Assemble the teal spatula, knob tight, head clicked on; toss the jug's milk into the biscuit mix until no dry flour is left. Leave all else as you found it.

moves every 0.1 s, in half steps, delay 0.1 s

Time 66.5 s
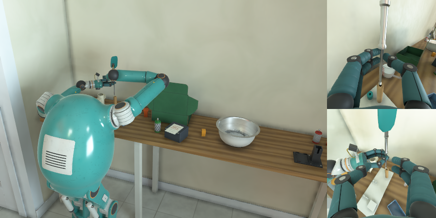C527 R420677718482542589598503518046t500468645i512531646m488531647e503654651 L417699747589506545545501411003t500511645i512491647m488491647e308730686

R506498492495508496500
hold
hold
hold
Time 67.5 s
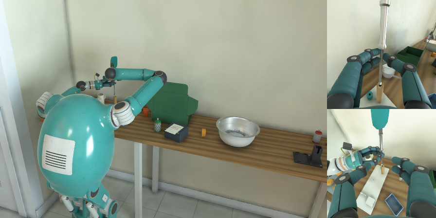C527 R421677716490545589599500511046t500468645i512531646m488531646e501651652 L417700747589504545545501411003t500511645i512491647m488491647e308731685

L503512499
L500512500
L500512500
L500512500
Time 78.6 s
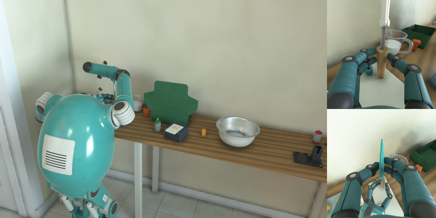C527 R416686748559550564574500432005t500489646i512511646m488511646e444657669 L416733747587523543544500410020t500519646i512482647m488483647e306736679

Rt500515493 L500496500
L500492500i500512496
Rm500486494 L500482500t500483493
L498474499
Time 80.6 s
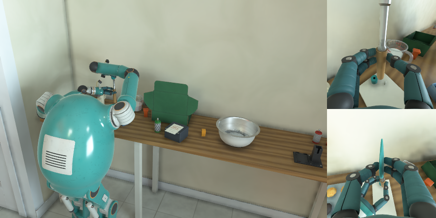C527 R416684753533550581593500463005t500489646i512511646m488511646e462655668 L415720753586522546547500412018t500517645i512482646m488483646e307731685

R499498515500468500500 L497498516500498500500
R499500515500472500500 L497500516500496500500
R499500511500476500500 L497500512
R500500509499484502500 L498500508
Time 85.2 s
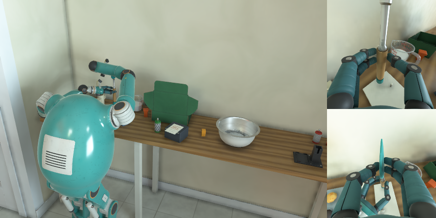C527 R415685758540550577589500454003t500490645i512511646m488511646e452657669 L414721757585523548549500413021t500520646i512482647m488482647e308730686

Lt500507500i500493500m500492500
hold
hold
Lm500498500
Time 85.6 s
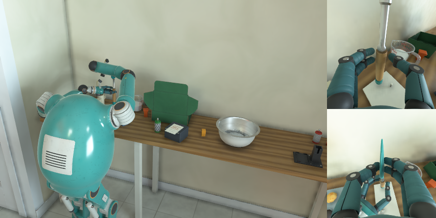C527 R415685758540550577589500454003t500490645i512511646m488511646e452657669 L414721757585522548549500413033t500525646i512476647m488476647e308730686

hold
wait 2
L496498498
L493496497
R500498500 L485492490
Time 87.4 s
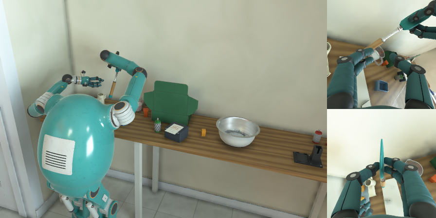C527 R426670754519561577585528456003t500490645i512511646m488511646e471652666 L394695740586525544547427451036t500527646i512474647m488474647e294725679

R554464486498496541500 L491434469441490476500
R554462486498496541500 L493432470439488475500
R554466486498496541500 L494434471439486475500
R551468487498496541500 L498434472437486474500
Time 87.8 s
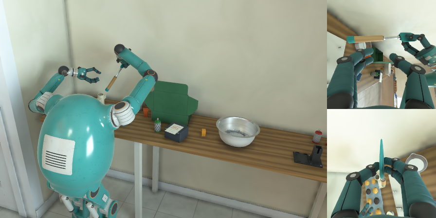C527 R437662751497565576574552458003t500490645i512511646m488511646e487653661 L392681733587528541533406493036t500527646i512474647m488474647e295719684

R551472487496496540500 L501436474436486476500
R552474485496496540500 L504436478436486476500
R554478486498496541500 L508438479436484476500
R554480486498496541500 L511438481435484477500
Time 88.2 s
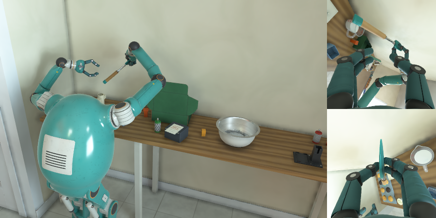C527 R448656748475562574556571459003t500490645i512511646m488511646e500658655 L392667728588530537514410541036t500527646i512474647m488474647e297709691

R554482486498496541500 L513440482437484478500e524446529
R551486487498496541500 L515440483436484480500e526448528
R551490487498496541500 L519442485436484480500e529444527
R553494488498496541500m500471483 L523442489438482481500e530444526
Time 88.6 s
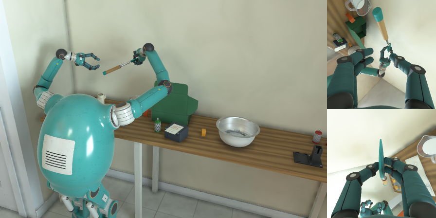C527 R459652745455553572534585459003t500490645i512511646m488511646e509665649 L395653724588534532495438578036t500527646i512474647m488474647e302697697

R551496487498496541500 L528442489438482481500
R552496485498496541500 L529442490440482482500
R552500485498496541500 L530444493441484485500
R551500487498496541500 L532446493444484486500
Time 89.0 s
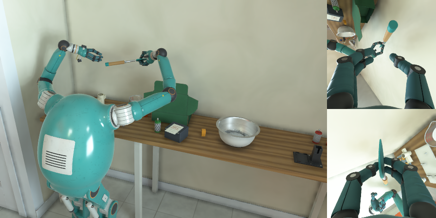C527 R472651742438535570504591458003t500490645i512511646m488511646e517676643 L402639721589537528475487596036t500527646i512474647m488474647e311681703

R551504487498496541500 L536446495446484487500
R551506487498496541500 L538446496448484488500
R551508487498496541500 L539446497450484489500
R546508487497496538500 L537450498452484490500
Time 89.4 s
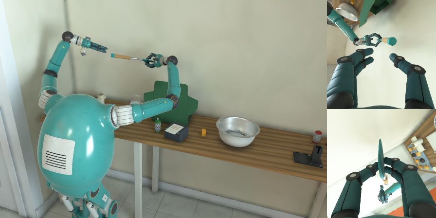C527 R481651739429518568481588456003t500490645i512511646m488511646e520683639 L409629721589539525465522591036t500527646i512474647m488474647e318672705

R539508488497496534500 L534456499456486490500e547460505
R529504490498496528500 L525466499464488491500e538470503
R521504494499498520500 L518476500474490494500
R512500497499500511500 L509486500484494497500
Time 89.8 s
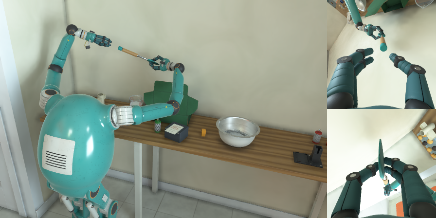C527 R489653737424503565463581454003t500490645i512511646m488511646e521691637 L416621720589541522458550576036t500527646i512474647m488474647e328663706

R503500499500500504500 L503494499
hold
hold
hold
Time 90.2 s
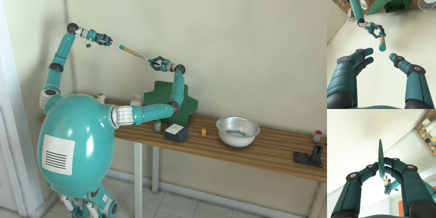C527 R490653736424500565460579454003t500490645i512511646m488511646e521693637 L417619720589541521458554573036t500527646i512474647m488474647e329661706

hold
hold
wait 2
L502502501498498499500t500499500i500501500m500501500
L509504504487494498500
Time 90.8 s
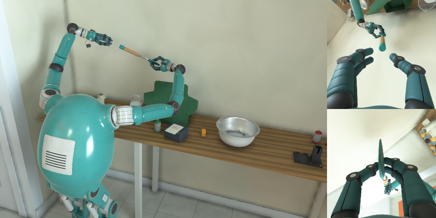C527 R490653736424500565461580454003t500490645i512511646m488511646e521693637 L417619720589541521458554573036t500527646i512474647m488474647e329661706

L518508509477492498500
L533512514472490498500
L546518520468488498500
L548520521465488499500
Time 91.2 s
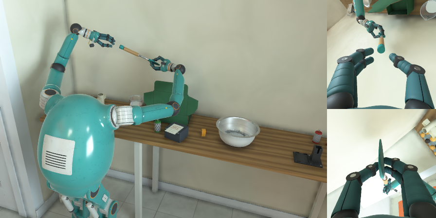C527 R490653736424500565461580454003t500490645i512511646m488511646e521693637 L422622723588543520454566559034t500526646i512475647m488475647e332661707

L546518520465486499500
L540516515467486495500
L533516509471486495500t500495500i500504500m500504500
L523514507479488497500t500494500i500505500m500505500
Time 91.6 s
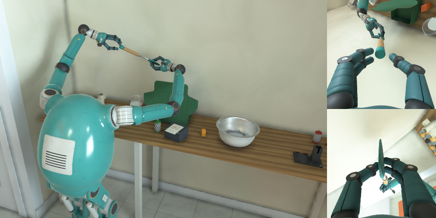C527 R490653736424500565461580454003t500490645i512511646m488511646e521693637 L432626726587546518451579536034t500526646i512475647m488475647e339660707

L516508503487492496500t500494500i500505500m500505500
L508504502495498497500t500494500i500505500m500505500
L502502501502502501500t500494500i500505500m500505500
L498500499510504503500t500494500i500505500m500505500
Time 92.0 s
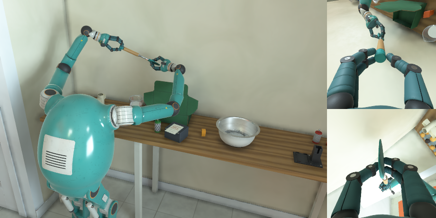C527 R490653736424500565461580454003t500490645i512511646m488511646e521693637 L435627727587546518451583527021t500519646i512481647m488481647e341661708

L499500497520510505500t500498500i500501500m500501500
L500500500548526510500t500494497i500504498m500504498
L500500500579540516500t500489495i500508497m500507497
L500500500593548519500t500486494i500512496m500509497
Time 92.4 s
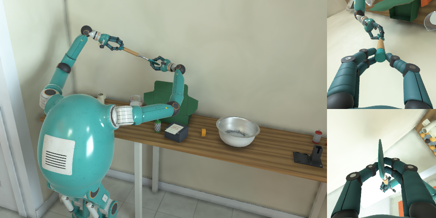C527 R490653736424500565461580454003t500490645i512510646m488511646e521693637 L435627727587546518454563562017t500516646i512481647m488483646e341661707

R502500501499500502500 L500500500597550520500i500512496
L500500500597548520500t500492497i500509497m500505499
L498498499596548518500
L498498499596550518500
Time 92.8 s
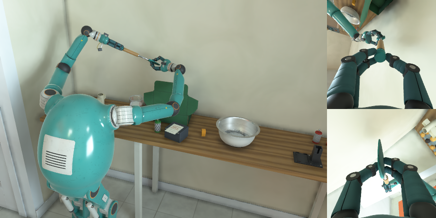C527 R490653736424500565460579454003t500490645i512510646m488511646e521693637 L435628727587546518481497598016t500516645i512481647m488484646e341661707

L497498501597550520500
L499500502597548520500t500490496i500510497m500506498e504502500
L500500500595548520500t500491496m500505498
L500500500595550520500t500492497i500509497
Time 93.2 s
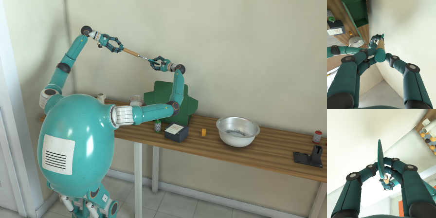C527 R490653736424500565460579454003t500490645i512510646m488511646e521693637 L435627727587546518516439578016t500516645i512481647m488484646e341661707

R500502500t500531480i500478489m500470482 L500500500597550520500
L498498499598548519500
R501498498 L498498499598548519500
L497500501595548520500t500491497i500510497
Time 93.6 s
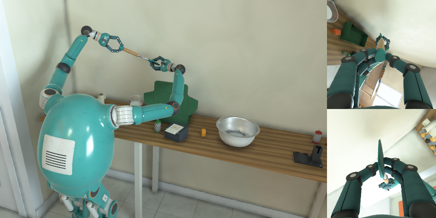C527 R490653737424500565460579454003t500490645i512510646m488511646e521693637 L435627727587546518545411509016t500516645i512481647m488484646e341661707

L498500499595550520500
L500500500597550520500
L500500500597548520500t500489496i500511496m500506498
L498498499597548520500t500491497i500509497m500504499
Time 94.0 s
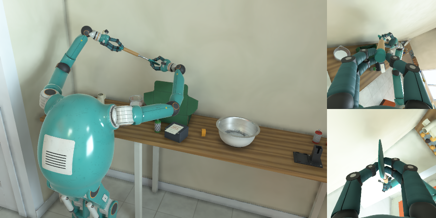C527 R490653736424500565460579454003t500490645i512510646m488511646e521693636 L435628727587546518545440434016t500516645i512481647m488484646e340661707

L498500499595550520500
L500500500595550520500i500510496m500505498
L500500500597550520500t500490496i500511496m500507498e506502501
L500498500597548520500t500492497i500509497m500505499
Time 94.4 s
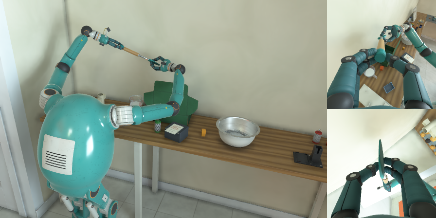C527 R490653736424500565460579454003t500490645i512510646m488511646e521693636 L435628727587546518516507402016t500516646i512481647m488484646e340660707

L500500500595548520500
L498498499595550520500m500504498
L498500499597550520500
L500500500598550519500
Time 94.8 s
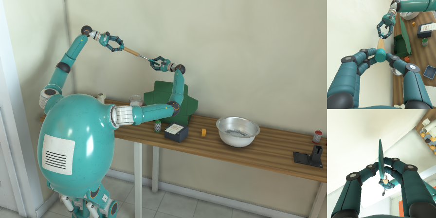C527 R490653736424500565460579454003t500490645i512510646m488511646e521693637 L435627727587546518477569432016t500516646i512481647m488484646e341660707

L500500500589546519500t500493498i500507498m500503499
L498500499548526510500t500498499i500502499m500501500
L498498499502500501500t500501500i500499500m500499500
L500500500453476491500t500502500i500498500m500498500
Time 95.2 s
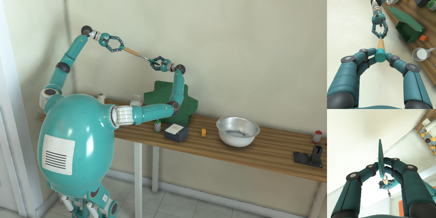C527 R490653736424500565460579454003t500490645i512510646m488511646e521693637 L435628727587546518458588479018t500517646i512481647m488483646e340660707

L500500500421460484500t500503500i500497500m500497500
L500500500407452481500t500504500i500496500m500495500
L500500500405450480500t500507499i500494500m500494500e502506501
L500500500403450480500i500498500
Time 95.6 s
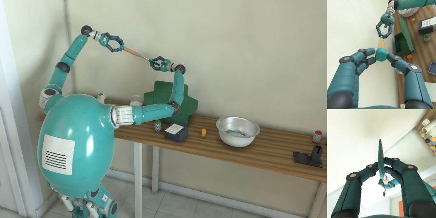C527 R490653736424500565460579454003t500490645i512510646m488511646e521693637 L435627727587546518482563424025t500521646i512477647m488480646e340660707

L500500500403452480500
L498498499405452480500t500501500
L498500499405450480500
L500500500403450480500
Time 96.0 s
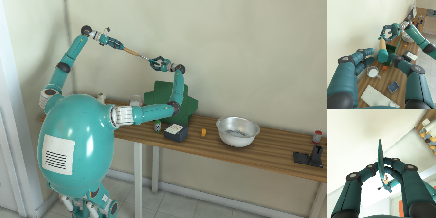C527 R490653736424500565460579454003t500490645i512510646m488511646e521693637 L435627727587546518522497402033t500525645i512475647m488476646e340660707

L500500500403450480500
L500502500403452480500e504504502
L501500498405452480500
L502500501404450482500
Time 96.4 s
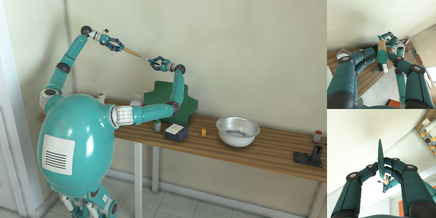C527 R490653736424500565460579454003t500490645i512510646m488511646e521693637 L435628727587546518547432443032t500525645i512476647m488476646e340661707

L500498500405450480500
L500500500403450480500
L500500500403452480500e508504502
L500500500403452480500
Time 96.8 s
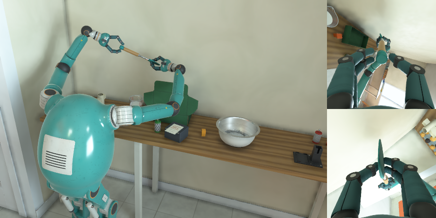C527 R490653736424500565460579454003t500490645i512510646m488511646e521693637 L435627727587546518539413530032t500525645i512476647m488476646e341661707

L500500500405450480500
L500500500404450482500
L498500499403450480500
L500500500403450480500
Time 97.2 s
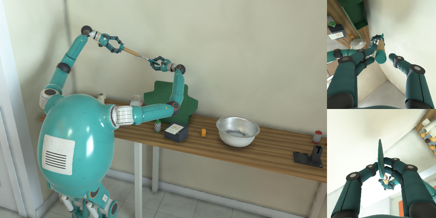C527 R490653736424500565460579454003t500490645i512510646m488511646e521693637 L435627727587546518510448585032t500525645i512476647m488476646e341661707

L500500500405452480500
L500500500405452480500
L500500500403450480500e506504501
L500500500403450480500
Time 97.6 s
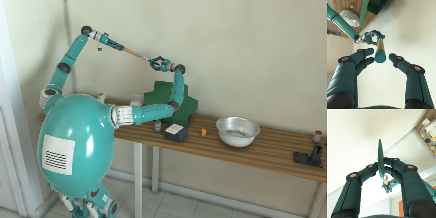C527 R490653736424500565460579454003t500490645i512510646m488511646e521693637 L435627727587546518471517594032t500525645i512476647m488476646e341661707

L501500498403452480500
L500502500405452480500
L500500500410454483500
L500498500444472488500
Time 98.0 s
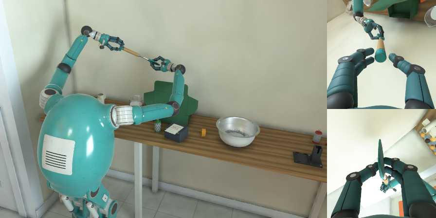C527 R490653736424500565460579454003t500490645i512510646m488511646e521693637 L435628727587546518451575544032t500525645i512476647m488476646e342661708

L501498498480490495500
hold
hold
L498502499t500498500i500503500m500502500
L497504496t500495500i500506500m500504500
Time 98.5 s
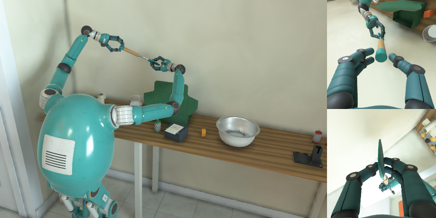C527 R490653736424500565460579454003t500490645i512510646m488511646e521693637 L435627727587546518451583527032t500525645i512476647m488476646e342661707

L497504496498502499500m500504500
L499502497501502498500t500495500i500506500m500504500
L501502498507504499500t500495500i500506500m500504500
L500502500519510502500t500495500i500506500m500504500
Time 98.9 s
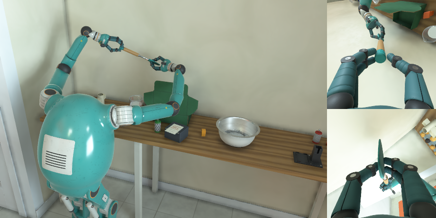C527 R490653736424500565460579454003t500490645i512510646m488511646e521693637 L435628726587545517452583528021t500520645i512482647m488480646e341663708

L500500500548524510500t500501500i500506500m500504500
L500500500579540516500t500497499i500503499m500502500
Rm500469481 L500500500593546519500t500492497i500506497m500505498
L500500500598548519500t500486495i500508496m500507497
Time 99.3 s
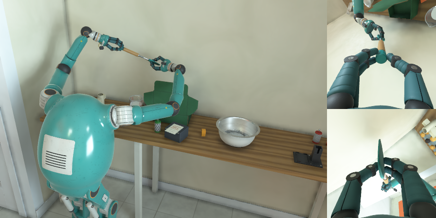C527 R490653736424500565460579454003t500490645i512510646m488511646e521693637 L435628726588545517457558569018t500519646i512486647m488482647e341662708

L500500500598548519500t500487495m500509497
L500500500598548519500t500487495i500507497m500511496
L500500500597548520500e506502501
L500500500597548520500i500507498
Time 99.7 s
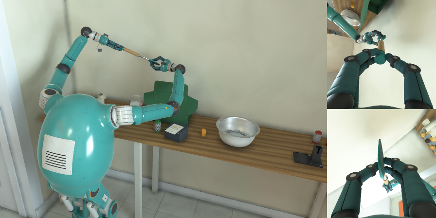C527 R490653736424500565460579454003t500490645i512510646m488511646e521693637 L435628726588545517481498598015t500516645i512487646m488482647e340662708

L500500500596548518500m500512496
L498498499596548518500
L498500499598548519500
L500500500598548519500
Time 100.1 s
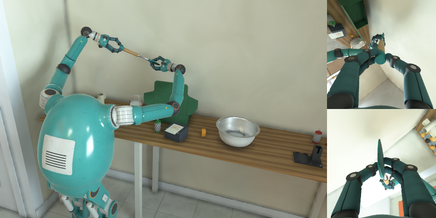C527 R490653736424500565460579454003t500490645i512510646m488511646e521693637 L435628727588545517520434572014t500516645i512488646m488482646e340662708

L500500500597548520500
L500500500597548520500
L500500500598548519500
L500500500596548518500
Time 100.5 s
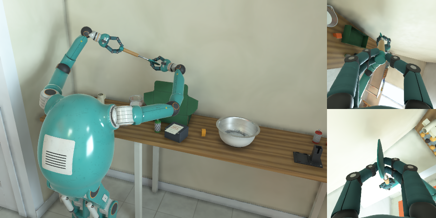C527 R490653736424500565460579454003t500490645i512510646m488511646e521693637 L435628727588545517547412489014t500516645i512488646m488482647e340662708

L498500499595548520500
L500498500597548520500
L500498500598548519500
L500500500598548519500
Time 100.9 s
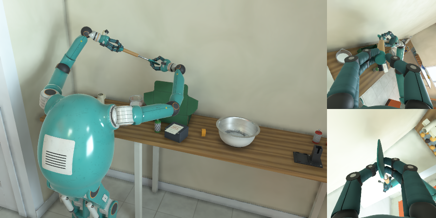C527 R490653736424500565460579454003t500490645i512510646m488511646e521693637 L435628727588545517540453421014t500516645i512488646m488482647e340661707

L498500499598548519500
L498500499597548520500
L500500500597548520500e506502501
L500500500595548520500
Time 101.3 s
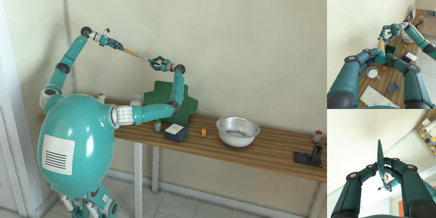C527 R490653736424500565460579454003t500490645i512510646m488511646e521693637 L435628727588545518512515402014t500516645i512488646m488482647e339661707

L500500500595548520500
L498498499598548519500
L498498499598550519500
L500500500589546519500t500491497i500504499m500510497
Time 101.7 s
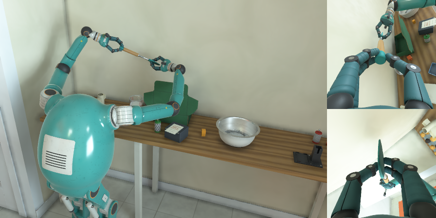C527 R490653736424500565460579454003t500490645i512510646m488511646e521693637 L435628727588545518474575439014t500516645i512488646m488482647e340662708

L500500500548524510500t500497499i500501500m500503499
L500500500502500501500t500501500i500499500m500499500
L500500500455478492500t500502500i500498500m500498500
L500500500421460484500t500503500i500497500m500497500
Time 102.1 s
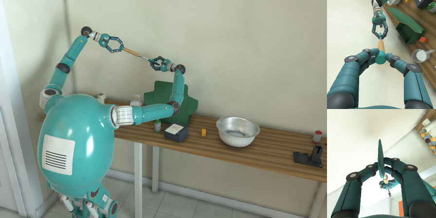C527 R490653736424500565460579454003t500490645i512510646m488511646e521693637 L435628727587545517459588475016t500517645i512487646m488481647e340661708

L500500500407452481500t500504500i500495500m500496500
L500500500402452481500t500506500i500491500m500494500
L500500500402452481500i500492500m500497500e506504501
L500500500405452480500m500499500
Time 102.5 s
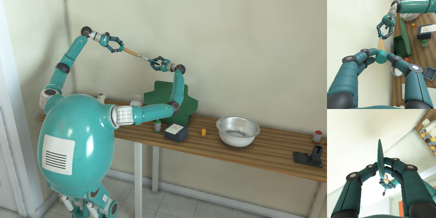C527 R490653736424500565460579454003t500490645i512510646m488511646e521693637 L435628727587545517492548412028t500523645i512481646m488476647e340661708

L500500500405452480500i500497500m500501500
Ri500479490 L498500499403452480500
L498500499402452481500
L500500500402452481500
